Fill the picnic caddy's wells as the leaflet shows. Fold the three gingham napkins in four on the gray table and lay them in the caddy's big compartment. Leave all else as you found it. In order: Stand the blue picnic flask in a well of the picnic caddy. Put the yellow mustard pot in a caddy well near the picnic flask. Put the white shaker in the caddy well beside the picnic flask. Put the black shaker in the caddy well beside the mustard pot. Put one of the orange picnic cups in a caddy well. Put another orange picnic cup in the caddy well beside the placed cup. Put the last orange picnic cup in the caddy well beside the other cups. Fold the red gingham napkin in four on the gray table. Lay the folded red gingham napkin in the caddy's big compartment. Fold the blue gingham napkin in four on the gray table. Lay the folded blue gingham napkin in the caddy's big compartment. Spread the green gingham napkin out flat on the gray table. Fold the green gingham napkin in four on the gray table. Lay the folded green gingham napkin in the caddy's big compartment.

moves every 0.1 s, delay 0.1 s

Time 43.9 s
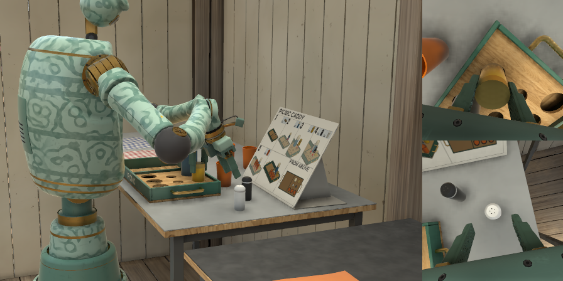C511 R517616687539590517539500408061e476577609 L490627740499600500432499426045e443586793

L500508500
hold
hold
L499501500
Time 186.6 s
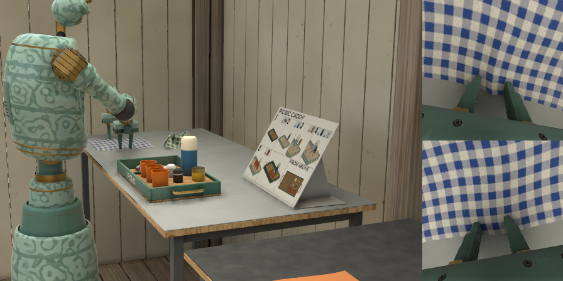C511 R401644920492598519593500538037e412587838 L379643979503600493407500462037e311561977

hold
hold
R500503500500500500494 L500501500500500500494
hold
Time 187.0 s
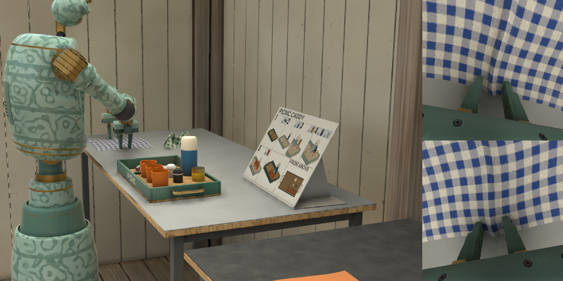C511 R401644920492598519593500538026e413587838 L379643979503600494407500462025e311561977

R500503499500500500494 L500501500500500500495
hold
hold
R500503500500500500495 L500501499500500500495
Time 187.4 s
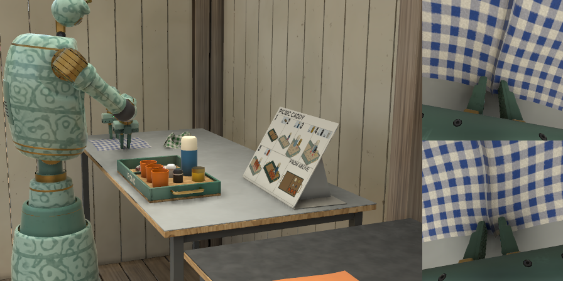C511 R401644920492598520593500538020e413587838 L379643979503600494407500462020e311561977

hold
hold
R500503499499500500495 L500501500500500500495
hold
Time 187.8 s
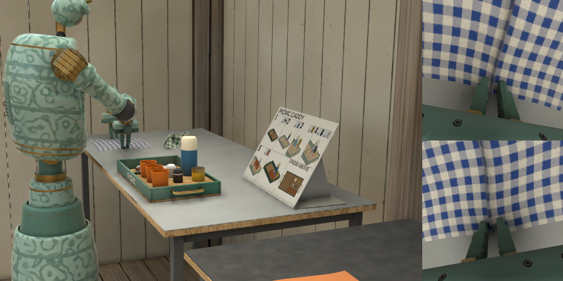C511 R401644920492598520593500538011e413587838 L379643979503600494407501462011e311561977

hold
R501503500500500500497 L499501500499500500497
R501503500500500500497
L500501500
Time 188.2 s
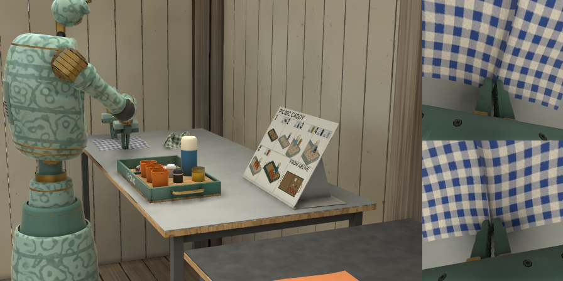C511 R401644920492598519593500538007e412587838 L379643979503600493407500462006e311561977

R500503499
R500503499500500499495 L500501500500500501495
hold
hold
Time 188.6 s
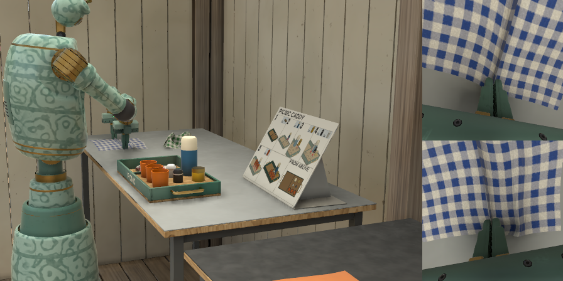C511 R401644920493598519593500538002e412587838 L379643979502600493407500462002e311561977

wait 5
R501497499 L499495500
R501490500 L498489499
R501481500 L499481500
R501476500 L499476500
